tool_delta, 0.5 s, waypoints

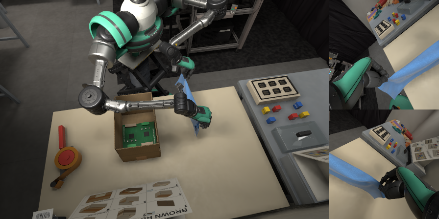R 162 762 394, 1 100 -1, 99 -1 17, 0, tips 22 45 122, 24 60 126, 4 55 125, -12 51 121, -27 54 109. L 119 762 657, 1 100 0, -99 1 -17, 0, tips 13 -44 125, 22 -52 126, 1 -51 126, -13 -47 122, -28 -49 109. Base. Camera 1711, 0 86 51, 100 0 0

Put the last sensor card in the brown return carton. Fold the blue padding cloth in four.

R500498502500500500500t499532481i496477490m501490495r500500500l500500500 L500502501500500500500t507460476i497524488m503512493l500500500 B500500500
